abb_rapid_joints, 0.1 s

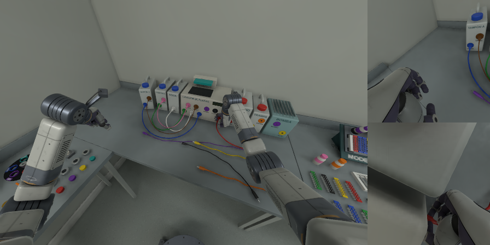R joints 51 11 -18 59 21 -94 130, 728 -213 39, 47 54 -70, -27 -67 -69, 0, tips 17 38 105, 18 60 108, 6 45 63, -10 43 56, -22 42 51. L joints 29 42 -5 123 28 -108 65, 530 341 195, 20 -22 -96, -74 -67 0, 12, tips 17 -28 106, 17 -67 108, 6 -43 74, -10 -40 66, -21 -39 60. Torso joints 714. Base. Head 0 43. Camera 132 0 581, 73 0 -68, 0 -100 0
T_ROB_R: MoveAbsJ [51.2,11.0,-17.7,59.1,21.0,-94.3,130.2], vmax, fine, tool0;
T_ROB_R: g_MoveTo 0.0;
T_ROB_R: Set_thumb [16.8,37.6,105.2];
T_ROB_R: Set_index [18.3,60.2,107.5];
T_ROB_R: Set_middle [6.5,44.7,63.1];
T_ROB_R: Set_ring [-10.3,42.6,56.1];
T_ROB_R: Set_little [-22.1,42.3,50.7];
T_ROB_L: MoveAbsJ [29.5,41.6,-5.4,123.2,28.3,-108.2,65.3], vmax, fine, tool0;
T_ROB_L: g_MoveTo 12.3;
T_ROB_L: Set_thumb [17.1,-27.8,106.2];
T_ROB_L: Set_index [17.2,-66.7,108.0];
T_ROB_L: Set_middle [6.4,-43.4,73.9];
T_ROB_L: Set_ring [-9.8,-40.3,66.1];
T_ROB_L: Set_little [-21.1,-38.8,59.7];
Set_torso [714.2];
Set_base [0.0,0.0,0.0];
Set_head [0.0,43.0];

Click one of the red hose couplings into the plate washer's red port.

T_ROB_R: MoveAbsJ [56.7,8.6,-22.5,50.5,15.8,-95.6,131.3], vmax, fine, tool0;
T_ROB_R: Set_thumb [21.5,63.3,85.3];
T_ROB_R: Set_index [25.3,30.9,83.0];
T_ROB_R: Set_middle [6.5,44.7,63.0];
T_ROB_R: Set_ring [-10.4,42.8,56.1];
T_ROB_R: Set_little [-21.5,41.8,51.1];
T_ROB_L: MoveAbsJ [29.7,41.5,-5.7,122.8,28.2,-108.0,65.2], vmax, fine, tool0;
T_ROB_L: g_MoveTo 12.8;
T_ROB_L: Set_thumb [17.2,-27.5,105.9];
T_ROB_L: Set_index [17.2,-66.7,108.1];
T_ROB_L: Set_middle [6.4,-43.7,73.3];
T_ROB_L: Set_ring [-9.8,-40.3,65.5];
T_ROB_L: Set_little [-20.9,-38.8,59.7];
Set_base [-0.1,-0.2,0.0];
